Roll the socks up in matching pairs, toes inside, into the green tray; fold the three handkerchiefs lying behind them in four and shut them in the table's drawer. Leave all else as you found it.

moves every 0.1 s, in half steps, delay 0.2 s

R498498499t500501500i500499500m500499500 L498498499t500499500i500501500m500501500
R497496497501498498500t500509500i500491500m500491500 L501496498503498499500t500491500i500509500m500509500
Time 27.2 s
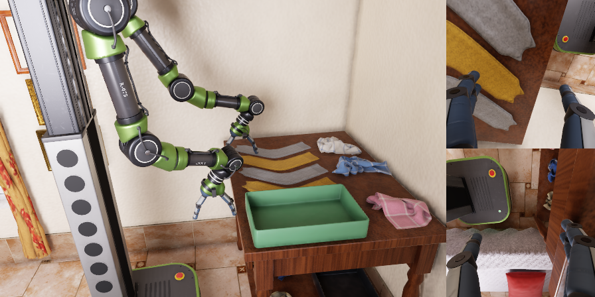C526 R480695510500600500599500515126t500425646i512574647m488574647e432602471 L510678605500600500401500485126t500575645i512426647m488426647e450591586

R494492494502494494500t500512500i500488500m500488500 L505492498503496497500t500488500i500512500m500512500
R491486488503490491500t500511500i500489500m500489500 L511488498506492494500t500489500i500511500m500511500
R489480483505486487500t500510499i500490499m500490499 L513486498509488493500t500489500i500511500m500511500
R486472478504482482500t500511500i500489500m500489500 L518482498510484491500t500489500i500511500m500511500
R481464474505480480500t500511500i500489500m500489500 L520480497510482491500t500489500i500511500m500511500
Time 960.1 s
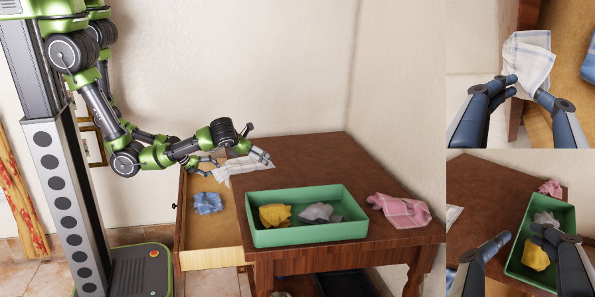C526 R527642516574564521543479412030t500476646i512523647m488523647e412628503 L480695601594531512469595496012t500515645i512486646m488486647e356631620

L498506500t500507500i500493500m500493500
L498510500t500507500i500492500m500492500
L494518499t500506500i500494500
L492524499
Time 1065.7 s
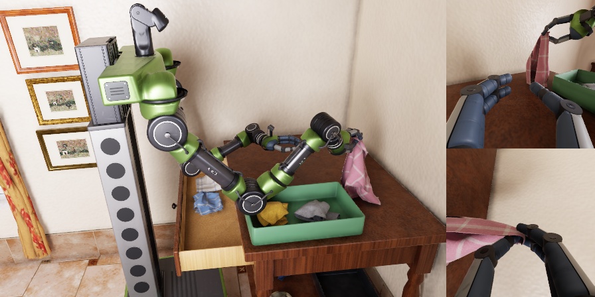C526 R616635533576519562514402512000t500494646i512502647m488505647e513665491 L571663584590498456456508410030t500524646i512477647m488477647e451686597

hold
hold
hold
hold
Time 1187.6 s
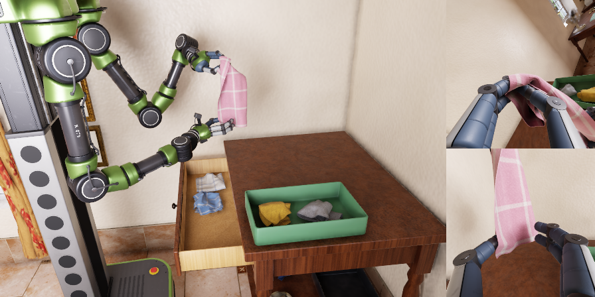C526 R497623565590482541541500409045t500469645i512531647m488531647e386632473 L497567575581500442462576448000t500501642i512498646m488495649e410623599

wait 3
R498498500t500501500i500499500m500499500
R498500502t500507499i500495499m500495499
R499500504t500503500i500497500m500497500
R499500506t500505500i500495500m500495500
R499500506t500503500i500496500m500496500
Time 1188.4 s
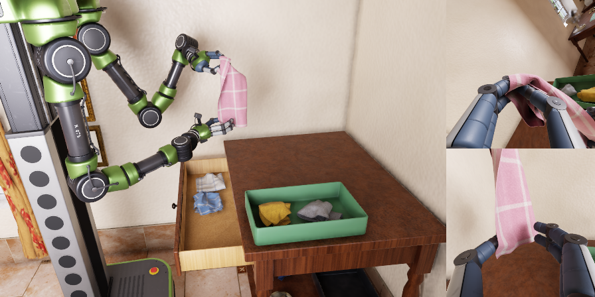C526 R497623566590482541541500409040t500472645i512528646m488529646e386632473 L497567575581500442462576448000t500501642i512498646m488495649e410623599

Rt500504500i500496500m500496500
R497500504t500504500i500495500m500496500
R497500504t500504500m500496500
R497500506t500504500i500496500m500496500
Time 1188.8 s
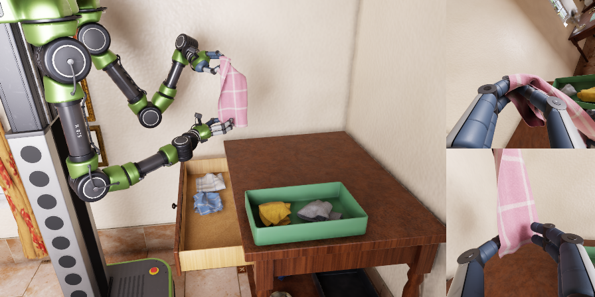C526 R497623566590482541541500409032t500476645i512524646m488524646e386632474 L497567575581500442462576448000t500501642i512498646m488495649e410623599

R499500506t500504500i500496500m500496500
R497500506t500504500i500496500m500496500
R497500506t500504500i500496500m500496500
R495500505t500504500i500496500m500496500
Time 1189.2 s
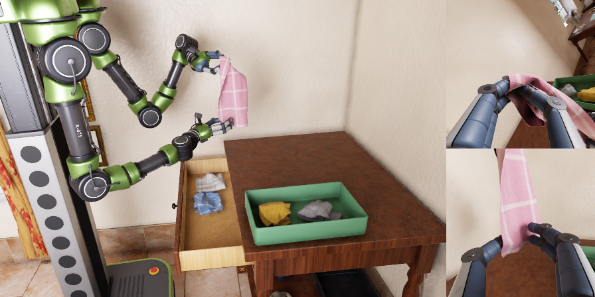C526 R497623567590482541541500409022t500480645i512519646m488520646e387632474 L497567575581500442462576448000t500501642i512498646m488495649e410623599

R495498505t500504500i500496500m500496500
R493498505t500504500i500496500m500496500
R493498505t500504500i500496500m500496500
R495498505t500504500i500496500m500496500
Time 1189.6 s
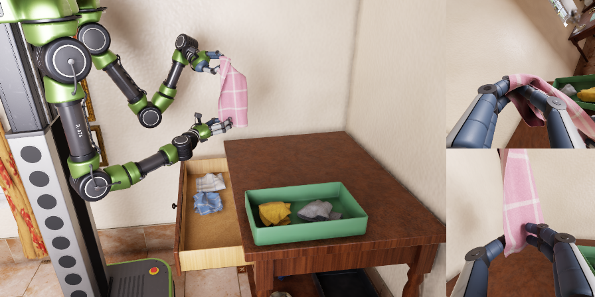C526 R496624569590482541541500409013t500485645i512515646m488515646e387632474 L497567575581500442462576448000t500501642i512498646m488495649e410623599

R495498505t500504500i500495500m500496500
Rt500504500i500495500m500496500
Rt500504500i500495500m500495500
Rt500504500i500495500m500495500
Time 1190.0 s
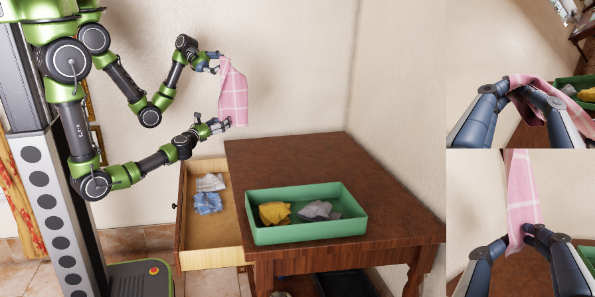C526 R496623570590482541541500409004t500490645i512510646m488511646e387632475 L497567575581500442462576448000t500501642i512498646m488495649e410623599

Rt500504500i500495500m500495500
Rt500504500i500495500m500495500
Rt500505500i500494500m500495500
Rm500494499
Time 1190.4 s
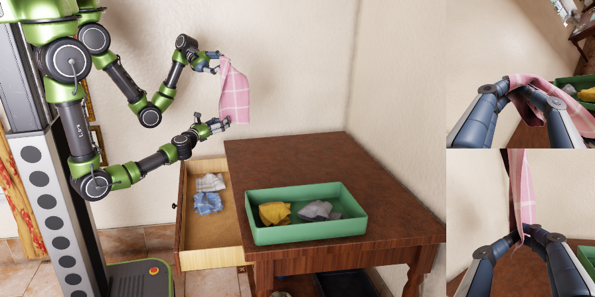C526 R496623570590482541541500409000t500493646i512506647m488506647e387632475 L497567575581500442462576448000t500501642i512498646m488495649e410623599

Rt500514493i500488494m500489495
Rt500526484i500478488m500479489
Rt500534476i500471482m500473483
Ri500472483m500474484
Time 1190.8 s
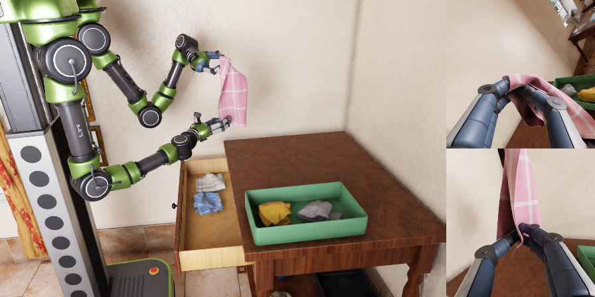C526 R496623570590482541541500409000t500494646i512504648m488504647e387632475 L497567575581500442462576448000t500501642i512498646m488495649e410623599

Rt500532478
hold
hold
hold
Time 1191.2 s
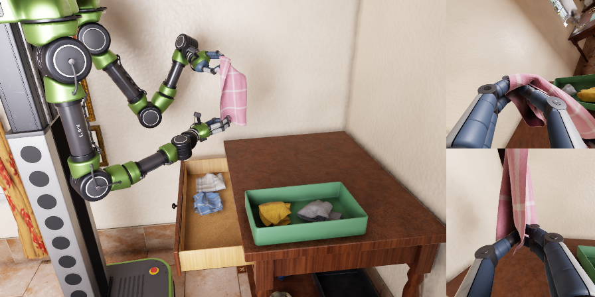C526 R496623570590482541541500409000t500495646i512504647m488503647e387632475 L497567575581500442462576448000t500501642i512498646m488495649e410623599

hold
hold
hold
hold
